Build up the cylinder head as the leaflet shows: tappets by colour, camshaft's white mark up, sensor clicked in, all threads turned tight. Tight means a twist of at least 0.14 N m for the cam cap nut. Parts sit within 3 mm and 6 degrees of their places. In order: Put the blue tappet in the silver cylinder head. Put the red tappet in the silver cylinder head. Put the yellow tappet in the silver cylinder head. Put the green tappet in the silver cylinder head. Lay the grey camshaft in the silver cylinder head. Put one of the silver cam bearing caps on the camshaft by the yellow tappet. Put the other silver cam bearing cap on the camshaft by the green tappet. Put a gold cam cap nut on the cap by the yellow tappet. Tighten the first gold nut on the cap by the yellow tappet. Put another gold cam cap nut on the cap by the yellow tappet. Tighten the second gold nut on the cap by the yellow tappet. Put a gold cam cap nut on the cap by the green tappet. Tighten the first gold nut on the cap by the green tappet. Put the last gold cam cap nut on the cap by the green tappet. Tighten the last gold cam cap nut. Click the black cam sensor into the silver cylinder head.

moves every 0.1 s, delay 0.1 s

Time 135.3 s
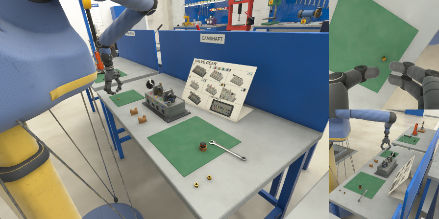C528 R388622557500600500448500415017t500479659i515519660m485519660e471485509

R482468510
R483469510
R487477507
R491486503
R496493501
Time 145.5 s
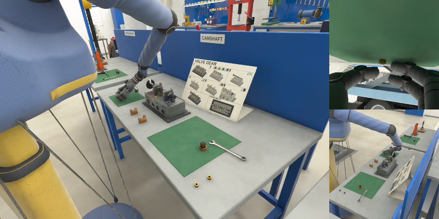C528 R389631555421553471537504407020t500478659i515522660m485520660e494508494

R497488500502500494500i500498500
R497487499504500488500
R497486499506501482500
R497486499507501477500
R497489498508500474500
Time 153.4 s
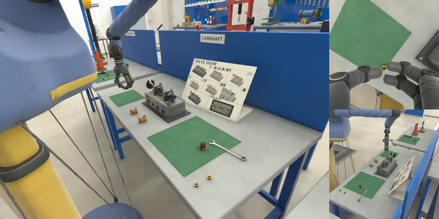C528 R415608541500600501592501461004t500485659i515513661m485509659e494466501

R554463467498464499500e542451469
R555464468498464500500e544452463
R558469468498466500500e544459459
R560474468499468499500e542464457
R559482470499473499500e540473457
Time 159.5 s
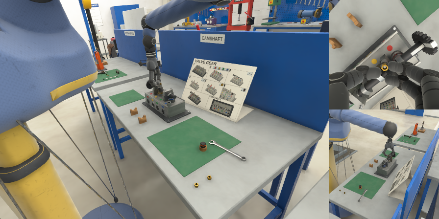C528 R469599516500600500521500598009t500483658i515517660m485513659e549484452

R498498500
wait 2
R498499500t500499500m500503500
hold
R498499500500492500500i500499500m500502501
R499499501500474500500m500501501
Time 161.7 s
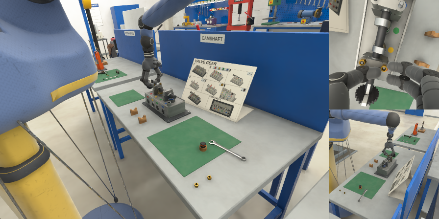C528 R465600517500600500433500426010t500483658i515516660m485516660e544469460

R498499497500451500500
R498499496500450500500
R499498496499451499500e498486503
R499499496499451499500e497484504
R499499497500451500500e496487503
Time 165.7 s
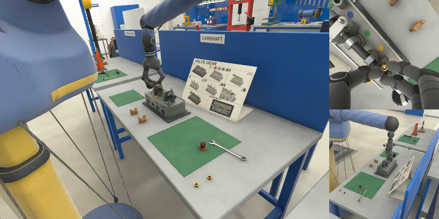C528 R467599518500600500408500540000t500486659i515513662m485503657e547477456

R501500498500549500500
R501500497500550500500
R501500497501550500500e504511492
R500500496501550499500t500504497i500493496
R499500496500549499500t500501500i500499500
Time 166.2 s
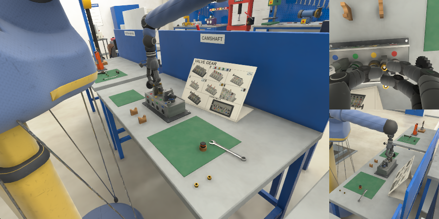C528 R469599517500600500475500597000t500486659i515513662m485503657e549482453

R499500497500547500500t500499500i500501500m500501500e502510495
R499499498500531500500t500497500i500503500m500503500
R499499499500512500500t500496500i500504500m500505500
R498499499t500496500i500504500m500508501
Rt500499500i500501499m500509502
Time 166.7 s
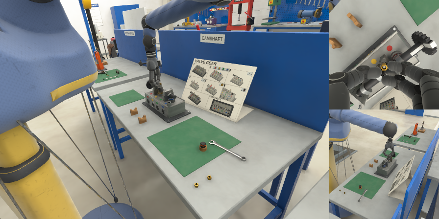C528 R469599516500600500521500598006t500482659i515517662m485506657e549484452

R498499500500498500500m500507502
R499499501500482500500i500499498m500505501
R499499502500463500500i500499499m500503501
R498498503500452500500e499492503
R497498503500451499500
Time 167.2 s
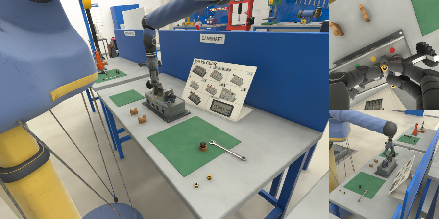C528 R469600517500600500486500599011t500482659i515517660m485515659e549483453

R497498503500450499500e498490505
R496499501500450500500
R496498501500451500500e498490504
R496499501500450500500e497487506
R496499501500451500500
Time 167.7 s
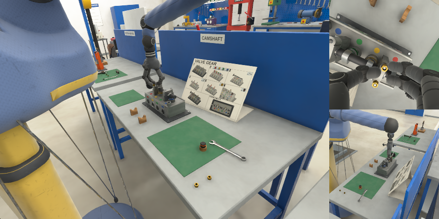C528 R467599518500600500413500549011t500482659i515516660m485516660e547478456

R496499500499450500500
R495498500499450500500
R495499499500451499500e496489505
R496498498500451499500e497487505
R496498498500451500500
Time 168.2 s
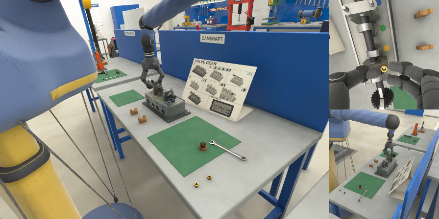C528 R466599518500600500408500461011t500482659i515516660m485516660e545472459

R496500496500450500500e499491502
R498496498500450500500t500501499
R497499497500451500500
R497500496500451500500e498490502
R498499496500451500500e497486503
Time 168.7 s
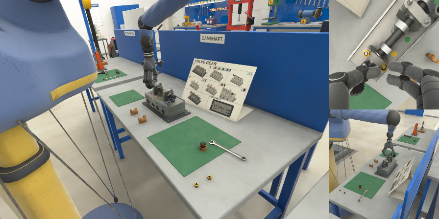C528 R465600517500600500475500403011t500483658i515516660m485516660e544466461

R499498497500451500500
R500499496499450500500
R501498497500451499500
R501498497500450500500e498487501
R501499497500450500500
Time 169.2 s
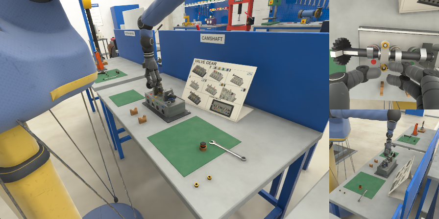C528 R465599515500600500560500420011t500483658i515516660m485516660e542459463

R501499498500450500500
R502499498500451500500e495486503
R502498499500451500500t500505500i500495499m500496500
R502498500500451499500
R502499500500451499500t500499500i500495500m500495500
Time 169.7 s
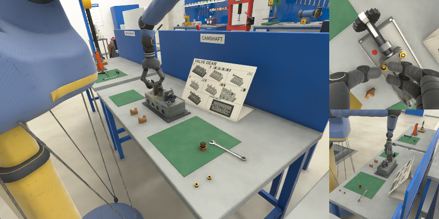C528 R467599514500600500600500508006t500484659i515514660m485513660e539449465

R503499501499450500500i500501500m500495500e493487505
R502499501499452500500m500495500
R500498501500479500500t500501499i500499499m500501500
R497499498500518500500t500504499i500496499m500500499
R496499497500543500500t500502500i500499500m500499500
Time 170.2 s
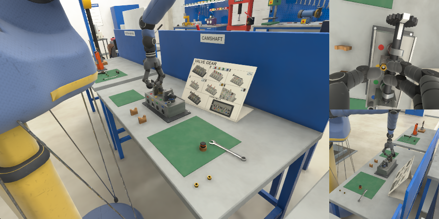C528 R468599515500600500586500551005t500484658i515513660m485510660e537446466

R496499498500549500500t500501500m500500501e506515496
R495499499500550500500t500503498i500497498m500498499
R495499501501549500500t500506497i500495498m500496498
R495499501501549500500t500507496i500494497m500495497
R496499502500550500500t500508496i500493497e504515497
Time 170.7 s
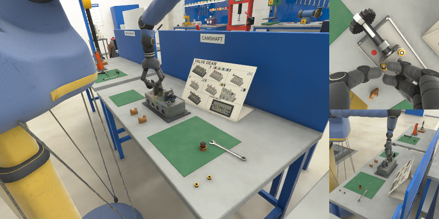C528 R466599514500600500596500473003t500484659i515513660m485507658e540452464

R497499503500550500500m500497499e504513497
R497499503500549499500
R498499503500549499500m500499500
R499499504500550500500e503515497
R500499503501550500500e504514495
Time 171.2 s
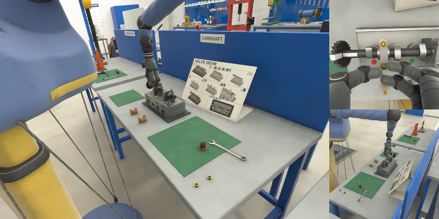C528 R464599515500600500537500407001t500485659i515514660m485503657e542459463

R501499503501550500500
R501499503500550500500e505514495
R502500502500550500500
R502500502500549500500
R503500501500550500500
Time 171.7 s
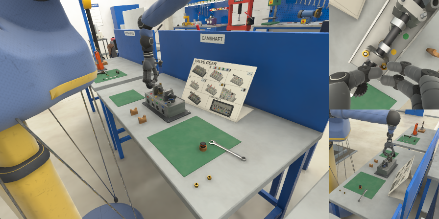C528 R465599518500600500441500419001t500485659i515514661m485503657e544468461

R503500500500549500500e504513494
R503500499500549499500
R503500499500549499500e504512494
R503500498500549500500
R502500497501550500500i500491495e505512492
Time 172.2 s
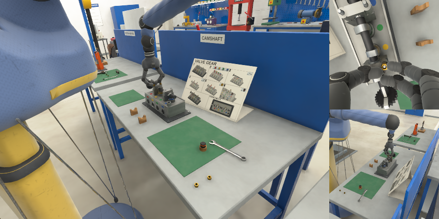C528 R466599519500600500401500488001t500486659i515514661m485503657e545473459

R502500497501550500500
R501500496500550500500
R501500496500549500500e503512494
R500499496500549500500e503510494
R499499496500550500500e503510494
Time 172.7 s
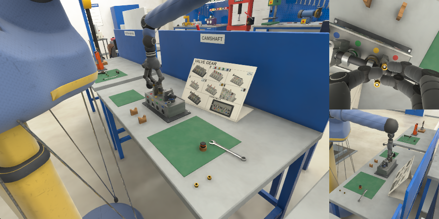C528 R468599518500600500430500571000t500486659i515515661m485503657e548479455

R499499495500550500500t500505497i500492496e503512493
R498499495500549500500t500502499i500497499e503513493
R498499496500549500500t500499500i500501500m500501500e503510494
R497499497500538500500t500498500i500502500m500502500
R497499498500519500500t500496500i500504500m500504500
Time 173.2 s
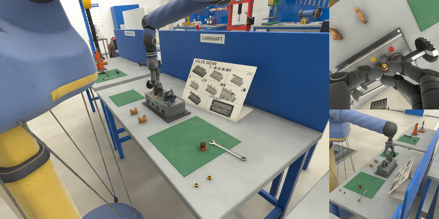C528 R469599516500600500512500599001t500485659i515515661m485503657e549484452

Ri500504500m500504500
Ri500501500m500509502
Ri500498499m500509502
R499499501500489499500m500507502
R499499502500470499500t500501500
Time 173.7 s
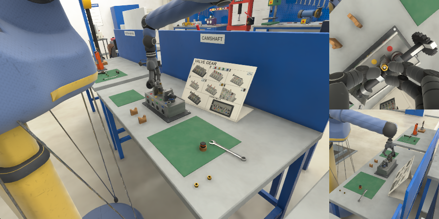C528 R469599516500600500519500598011t500482659i515517660m485513659e549485452

R498499503500456500500m500502501e499491503
R498499503500451500500
R497498503500450500500
R496499501500450500500e498492504
R496498501500450500500e498490504
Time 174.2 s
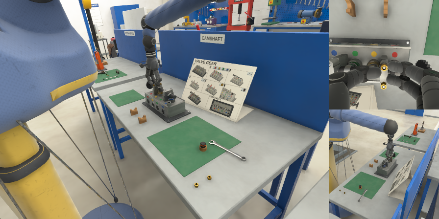C528 R468600518500600500441500581010t500483659i515516660m485516660e548481454

R497498501500451500500e498489504
R496499501500451500500
R496499500500451499500
R495498500500451499500e496491506
R495498500500450500500e497487505
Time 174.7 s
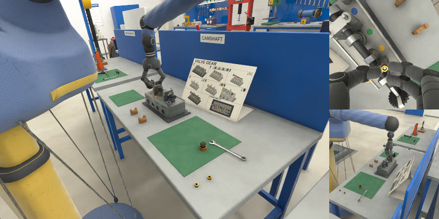C528 R467600518500600500400500504010t500483659i515516660m485516660e547475457

R496499499499450500500
R496499498500451500500
R496499497500451500500
R497499497500450500500e498488503
R497498497500450500500
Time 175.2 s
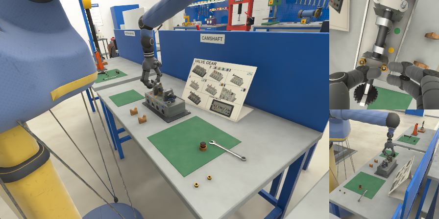C528 R465600517500600500436500423010t500483659i515516660m485516660e545469460

R497498497500450499500
R498499496500451499500e496489504
R499498497500451500500e499487501
R500498496499450500500
R500498496499451500500
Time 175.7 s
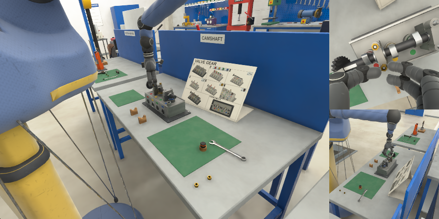C528 R465599516500600500521500402010t500483659i515516660m485516660e543462462

R500500496500450500500e498488501
R501498498500451500500e498484501
R502499498500450500500
R502498498500451500500
R502499498500450500500i500495500m500495500
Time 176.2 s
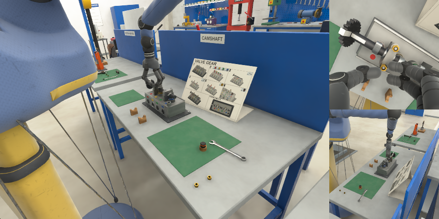C528 R466600514500600500594500466011t500483659i515516660m485516660e541453464

R502499499500451499500e496486503
R501499500500451500500i500495500m500495500
R502498501499451500500i500499500m500495500
R501498501499450500500i500500499m500495500e493485505
R500499500500465499500t500503499i500498499m500500499
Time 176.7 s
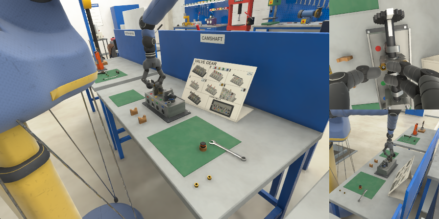C528 R468600515500600500585500553005t500483659i515513660m485508660e537446466

R498499500500503500500t500505497i500495497m500499498
R497499498500535500500t500507496i500493496m500498497
R496499498501548500500e508516494
R496499499501550500500t500507497i500492497m500497499e508515494
R496499500500550500500e508516494
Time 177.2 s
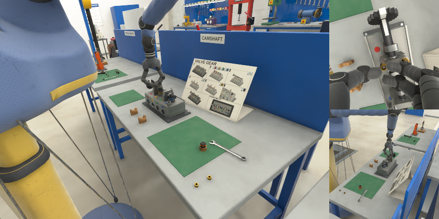C528 R467600514500600500600500507002t500484658i515513660m485506657e539450465

R496499500500550500500e505516496
R496499501500549500500i500492496e506516495
R496499502500550500500e505516496
R497499502500550500500t500508496i500491496m500499500e506516495
R497499502500550500500
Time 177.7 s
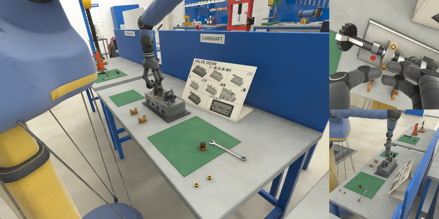C528 R465599515500600500566500425001t500485659i515513661m485505657e542457463

R498499502500550500500e504516496
R499500502500550500500
R499500503500550500500
R500500502500550499500
R500500502500550499500
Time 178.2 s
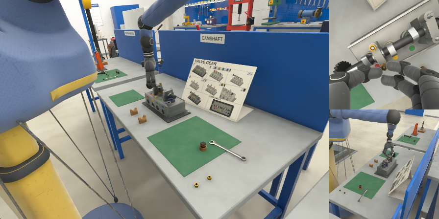C528 R465599517500600500490500400001t500485659i515513661m485504657e543464462

R500500502500550500500e503510497
R501499502501549500500
R501499501501549500500
R501500501500550500500e505515493
R502500501500550500500
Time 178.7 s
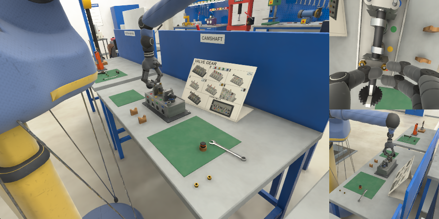C528 R466599518500600500415500447001t500485659i515513661m485504657e545470460

R502500500500549500500e504511494
R502499499501549500500i500490495
R502499499500550500500
R502499498500550500500e504511493
R501499498500549500500
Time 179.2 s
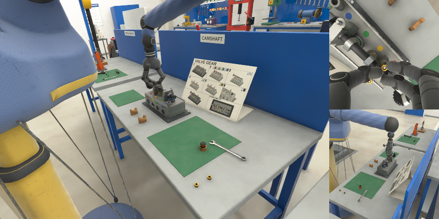C528 R468599518499600500410500544000t500486659i515514662m485504657e547477456

R501499498500549499500
R501499497500550499500e503512494
R501499497501549500500
R500499497501549500500t500503498i500494497e504511492
R500499497500550500500t500499500i500499500
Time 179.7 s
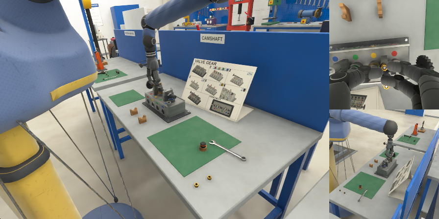C528 R468599517500600500469500595000t500486659i515514662m485504657e549482454

R499499497500545500500t500498500i500501500m500502500e502509495
R499499498500528500500t500497500i500503500m500503500
Rt500496500i500505500m500505500
Rm500505501
Rt500499500i500501499m500507502
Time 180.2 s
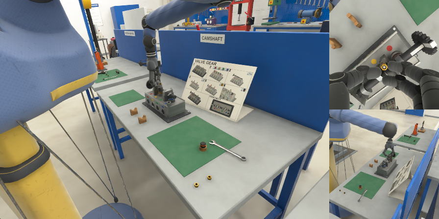C528 R469600516500600500521500598008t500482659i515517662m485508657e549485452

R498499500500495500500m500506502
R498499501500478500500t500501500i500499499m500505502
R498499502500460500500i500499499e499492503
R498499503500452499500m500502501
R498498503500450499500
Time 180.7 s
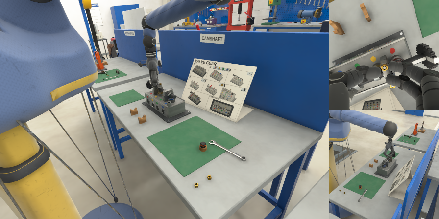C528 R469600517500600500482500598011t500482659i515517660m485515660e549484453

R497498502500450500500e499491503
R497499501500451500500
R496499501500450500500e498490504
R496499501499451500500e497488506
R496498501500451500500
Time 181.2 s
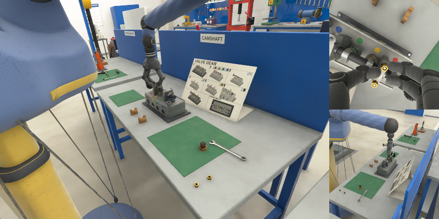C528 R467600518500600500411500545011t500482659i515517660m485516660e547478456

R495499500500451500500
R495498500500451499500
R495499499500450499500e496489506
R496499498500450500500
R496498498500451500500
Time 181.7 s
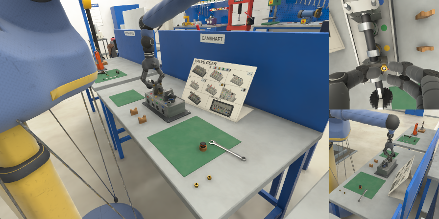C528 R466600518500600500414500449011t500482659i515517660m485516660e545471460

R497499496499451500500e498488504
R497498497500450500500e497485504
R498498497500451500500
R498498497500451500500
R498499496500450499500
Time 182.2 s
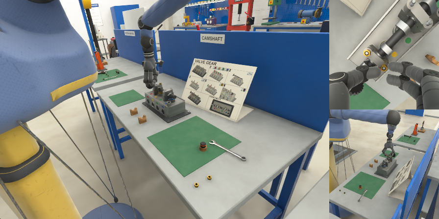C528 R465600517500600500478500402011t500482659i515517660m485516660e544465461

R499499496500451499500e496487504
R499499496500450500500e496486503
R501498497499451500500e500487500
R501498497499450500500
R502498498500451500500
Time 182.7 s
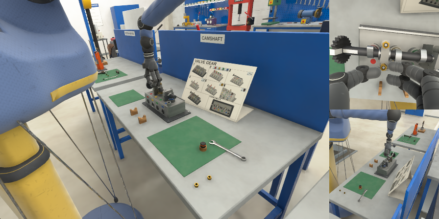C528 R465599515500600500564500423011t500482659i515517660m485516660e542459463

R501500498500451500500e498488501
R502498499500451500500t500502500i500498500m500499500
R501498499500450500500t500506500i500495500m500495500
R502498499500450500500i500495500e496486502
R502499500500450500500t500500499i500495500m500495500
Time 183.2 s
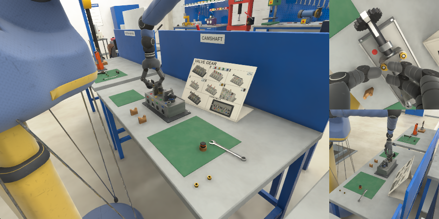C528 R467600514500600500600500503006t500485660i515514660m485513660e540452464

R503499501500450499500i500499499m500495500
R502499501500455499500t500504497i500497498m500499499e493488505
R499499500500487500500t500513493i500491495m500494496
R497498499500524500500t500519488i500485491m500489492
R496499498500545500500t500521486i500482489m500487492e507515495
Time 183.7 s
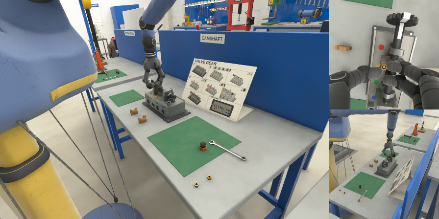C528 R468600514500600500587500549001t500486659i515514661m485504656e538446466

R496499499500549500500t500521485i500479488m500490495e507515495
R497499500500550500500t500521485e508516494
R497499501500550500500t500522485i500478487
R497499501500551500500i500477487m500494497
R497499502501551500500e507516494
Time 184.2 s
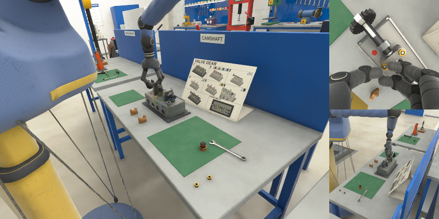C528 R466599514500600500596500472000t500487660i515515662m485499655e540452465

R498500502501550500500
R499500502500551500500
R499500502500551500500t500523484i500476486m500493496e503515497
R500500503500552500500
R500500502500552500500
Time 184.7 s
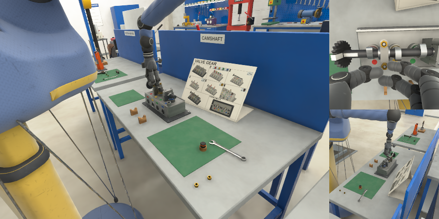C528 R464599516500600500537500407000t500487660i515515662m485499655e542460463

R501500502500553500500
R501500501500552500500
R502500501500552500500e504513496
R502500500500552500500
R502500500500552500500i500475485m500493495
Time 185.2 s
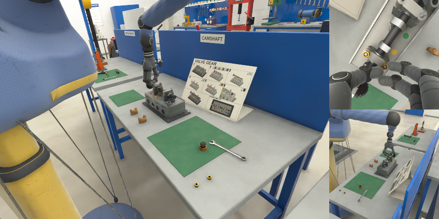C528 R465599518500600500447500415000t500488661i515515663m485499656e544467461

R502500499500553500500e504514494
R502500499500553500500
R502500498500552500500
R502500497500552500500e504514493
R502500497500552500500
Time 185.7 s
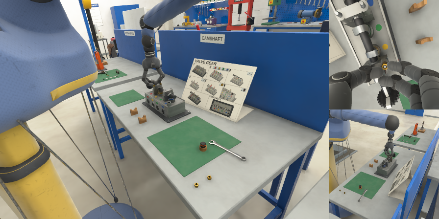C528 R467599519500600500400500493000t500488661i515515663m485499656e546473458

R501500497500551500500
R500500496500551500500e503512494
R500500496500551500500
R499500496500551500500
R499500496500550500500
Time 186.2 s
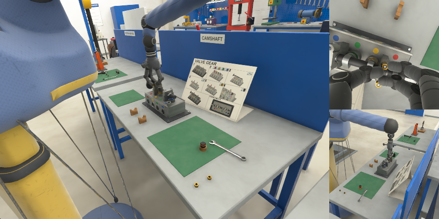C528 R469599518500600500441500580000t500488661i515515663m485499656e548480454

R498500496500550500500t500522484i500474484e502511495
R498500496500550500500e502509495
R497500497500551500500e502510495
R496500497500547500500
R495500498500530500500
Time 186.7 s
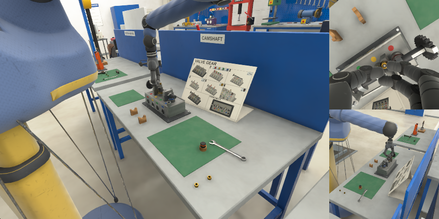C528 R470599516500600500517500599000t500488661i515513661m485499656e549484452

R494500499500512500500t500523482i500477487m500492494
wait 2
Rt500521483i500479488
Rt500515488i500483491m500497498
Rt500502495i500495496m500509502
Rt500493499i500503498m500516504
Rt500491499i500504499m500516504
